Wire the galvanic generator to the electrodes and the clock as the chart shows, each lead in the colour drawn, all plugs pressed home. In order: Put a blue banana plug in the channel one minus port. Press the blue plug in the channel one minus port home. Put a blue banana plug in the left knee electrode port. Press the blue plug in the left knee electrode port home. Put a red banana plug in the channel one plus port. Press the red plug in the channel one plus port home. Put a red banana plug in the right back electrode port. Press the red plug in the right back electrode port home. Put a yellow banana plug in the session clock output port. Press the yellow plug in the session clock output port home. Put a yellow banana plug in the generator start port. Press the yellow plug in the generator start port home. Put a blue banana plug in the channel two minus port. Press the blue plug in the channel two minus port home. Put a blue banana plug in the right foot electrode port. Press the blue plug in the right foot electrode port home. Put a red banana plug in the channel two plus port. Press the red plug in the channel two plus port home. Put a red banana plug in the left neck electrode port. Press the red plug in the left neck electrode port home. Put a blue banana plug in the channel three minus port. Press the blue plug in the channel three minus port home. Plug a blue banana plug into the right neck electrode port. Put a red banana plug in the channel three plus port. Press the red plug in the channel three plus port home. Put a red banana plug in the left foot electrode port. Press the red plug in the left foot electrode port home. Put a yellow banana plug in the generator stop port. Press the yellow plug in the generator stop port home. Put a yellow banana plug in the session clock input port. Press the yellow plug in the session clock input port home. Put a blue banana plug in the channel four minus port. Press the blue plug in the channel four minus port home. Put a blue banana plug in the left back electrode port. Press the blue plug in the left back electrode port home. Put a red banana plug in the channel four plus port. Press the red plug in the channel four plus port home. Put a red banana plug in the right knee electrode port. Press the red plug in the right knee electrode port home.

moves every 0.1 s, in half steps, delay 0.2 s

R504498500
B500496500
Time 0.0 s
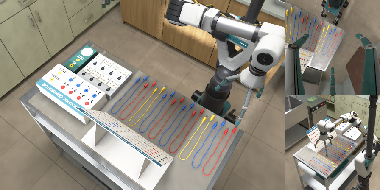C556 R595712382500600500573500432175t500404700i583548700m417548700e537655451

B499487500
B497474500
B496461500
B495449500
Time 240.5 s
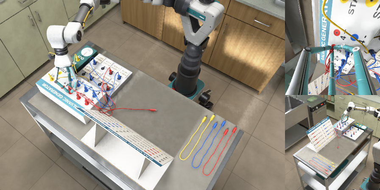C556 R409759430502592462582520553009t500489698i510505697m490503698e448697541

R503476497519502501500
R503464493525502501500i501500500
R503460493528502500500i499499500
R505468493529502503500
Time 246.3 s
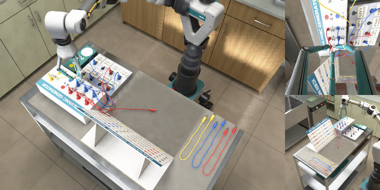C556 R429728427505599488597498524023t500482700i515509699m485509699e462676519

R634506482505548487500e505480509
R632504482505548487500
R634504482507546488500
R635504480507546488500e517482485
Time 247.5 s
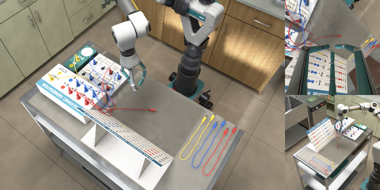C556 R496732418515598491582483445023t500482700i515509699m485509699e472663516

R573598490511546489500e508520469
R541618495511546489500e496532473
R520626497511546489500e491540475
R507628499511544489500e487544478
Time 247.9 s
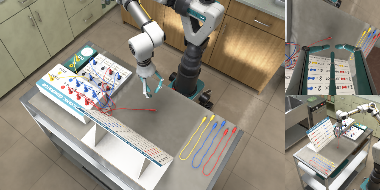C556 R512748415520598493559483421023t500482700i515509699m485509699e477664509

R502626501511542489500e487550473
R500614500509536493500e490546477
R502596501509528495500e494542476
R504562501505516498500
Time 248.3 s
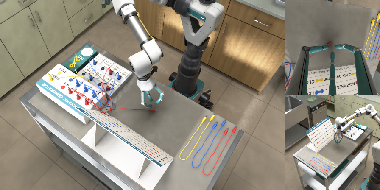C556 R513767415524597494538485409023t500482700i515509699m485509699e475669505

hold
hold
R502498501
hold
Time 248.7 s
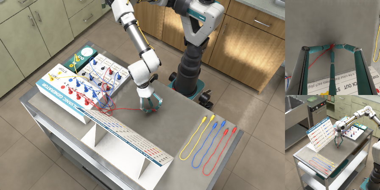C556 R513778415525597495529488405023t500482700i515509699m485509699e475674502

hold
hold
hold
R501498498
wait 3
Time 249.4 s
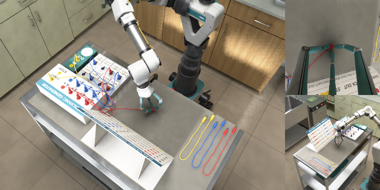C556 R513778415525597495529487405023t500482700i515509699m485509699e475674502

R504498501
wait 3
R500510504500488500500
R499522508500476500500
R501528507500478500500
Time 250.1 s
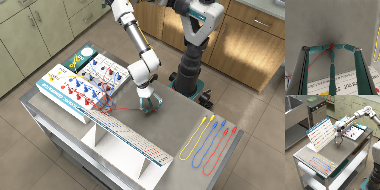C556 R513778415525597495529487405023t500482700i515509699m485509699e475675502

R503522503
R509512499
R513506499
hold
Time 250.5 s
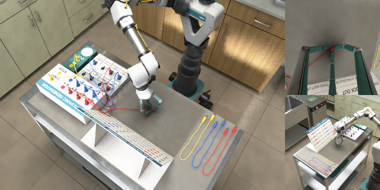C556 R513782416525597497539487409023t500482700i515509699m485509699e473679501

hold
hold
Rt500503500i501501501m502499500
Rt500505500m504498500
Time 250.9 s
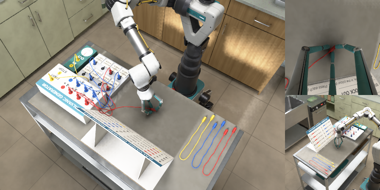C556 R514783416525597497540487409022t500482700i515508699m485509699e474679501

Rt500505500
Rt500505500m504498500
Rt500505500m500499500
R504502501t500502499i498499500m502498499
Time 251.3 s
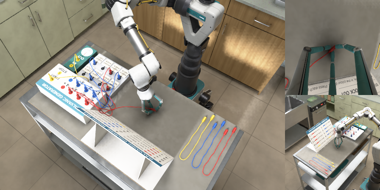C556 R514783416525597497540487409017t500487700i515508699m488507699e474679501

Rt500502498i497498499m504497498
hold
Rm504498499
Ri497499500
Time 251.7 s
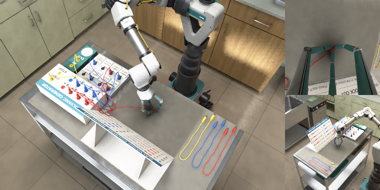C556 R514783416525597497540487409016t500488699i514508699m488507699e474679501

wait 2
R502484501t500508498i491495497m510494496
R504464501501500503500t500510497i487493496m514493495e506480507
R504436501501500507500t500511496m514492494e517460507
R506414500501498513500i485492494m515491494e527444508
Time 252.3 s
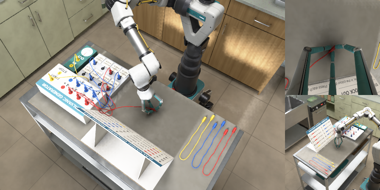C556 R514781416525597498540487409013t500489699i514508699m489507699e474678501

R509394499502500518500t500510497i486492494m514491494e536436506
R507380499502500522500t500511496i486492494m515489493e543432506
R501370503504500523500t500512495i486492494m516489492e545430511
R492370510503500525500t500513495i484491494m517488492e543432517
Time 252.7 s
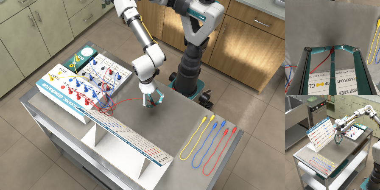C556 R514767416518598498541491409008t500491698i510506698m491506698e478670502

R470380522504500523500i483491493m518487491e530440527
R447400535504500523500e517448539
R421426548504500523500e497458551
R404452557503500525500e484468556
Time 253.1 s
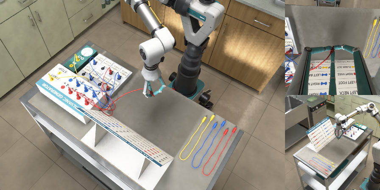C556 R510745418504600500541498409008t500491698i510506698m492506698e485657505

R396474562503500525500e477478558
R393486563503500525500e475484557
R393492563504500523500e475488557
R392492565503500525500e477486558
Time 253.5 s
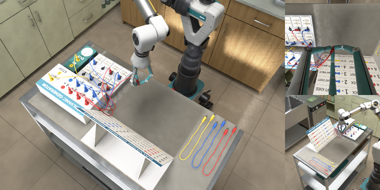C556 R492737428490599501541505409008t500491698i510506698m491506698e484650515

R394492566503500525500e477490558
R395492564503500525500e478492556
R393494563503500525500e472502555
R393494563503500525500e457518558
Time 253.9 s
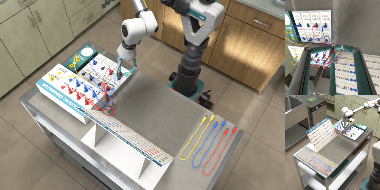C556 R469736441474597503540513409008t500491698i510506698m492506698e478647529

R392494565503500525500m517486491e450530560
R392494565503500525500e441544561
R392494565503500525500
R395496564503500525500e450544560
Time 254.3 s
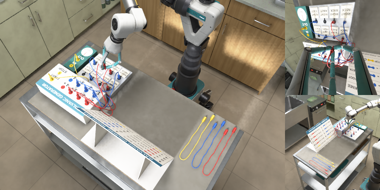C556 R449735452461592504538520410008t500491698i510506698m491505698e471651540

R395506564503500525500t500515495i483490493m519489492e449554557
R401524560503500525500e440574554
R413556551503500525500e443582542
R432584542503500525500e444594527
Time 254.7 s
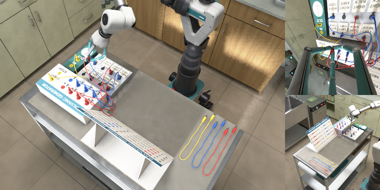C556 R431735462450586505535526410008t500492698i510506698m492506698e464657548

R459608527504500523500m519487491e454588508
R481616514503500520500i482489492e457594494
R497608503e467582485
R504590501e477562487
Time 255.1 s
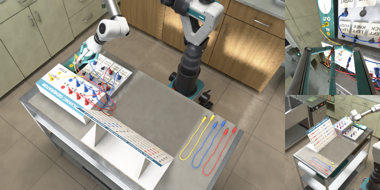C556 R418752469437578507530533411008t500492698i510506698m492506698e453675553

R504556500e488536493
hold
hold
hold
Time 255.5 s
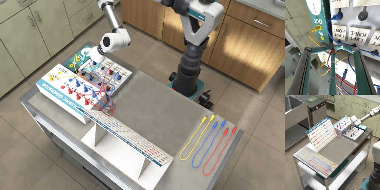C556 R418765469435576507529534411008t500492698i510506698m492506698e450683551

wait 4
R499498502498500488500
R497498503497500475500
R492498503497498464500
R493498501498498462500
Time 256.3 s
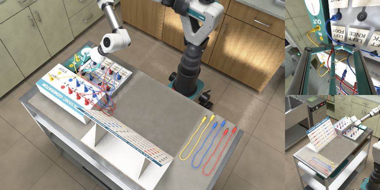C556 R418765469438578507531532410008t500492698i510506698m492506698e450683553

R493500501498498461500
R496500500497498464500
R497502501497498475500
R500506500
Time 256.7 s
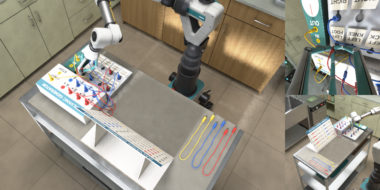C556 R418766470457590505538523410008t500492698i510506698m492506698e449685557

R502508501500500496500
R504508500
R504506501
R504506501
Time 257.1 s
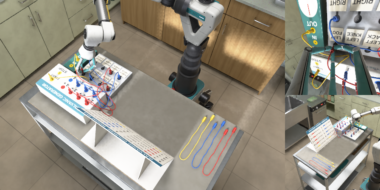C556 R418768469465594504540519410008t500492698i510506698m492506698e449685558

R502510501
R503514499
R503514499
Rt500517493i479488490m522486489
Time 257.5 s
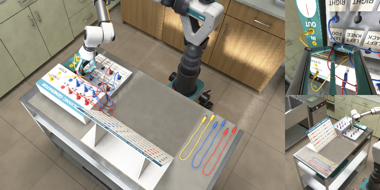C556 R418769470465594504540519410008t500492698i510506698m492506698e449686558

R504506501t500520492i476486489m525484488
Rt500522491i474485487m528483486
hold
R502502501
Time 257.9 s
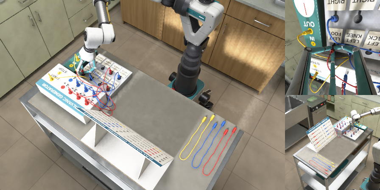C556 R418771469465594504540519410007t500492698i510506698m492506698e449687557

R502508501
R502516501e499504497
R504518501
R503518503
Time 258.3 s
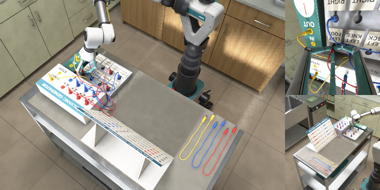C556 R418771469465594504540518410007t500492698i510506697m492506698e449687557

R501508503t500515494i480489492m521487490
R501500503t500503498i494496498m507495497
R502496501t500492501i504502502m495502501
R502494501t500491502i506503502m493503501
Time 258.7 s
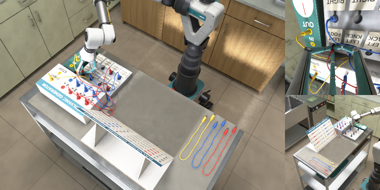C556 R418772469465594503540518410007t500492698i509505697m491506698e449687557

R501486503499502493500t500491502i506504502m493504501
R499476502497502486500t500497501
R498466499496504479500m499501501
R498462499496504477500i499500500
